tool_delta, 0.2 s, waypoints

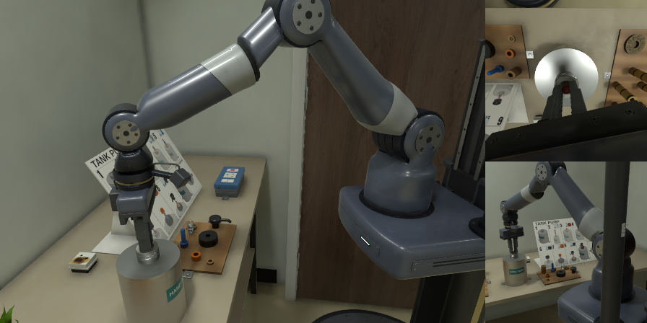R -192 355 501, 0 100 0, 14 0 -99, 15. Base. Camera 532, -1 37 93, 100 2 0

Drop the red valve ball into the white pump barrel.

R500500500500500500523 B500500500
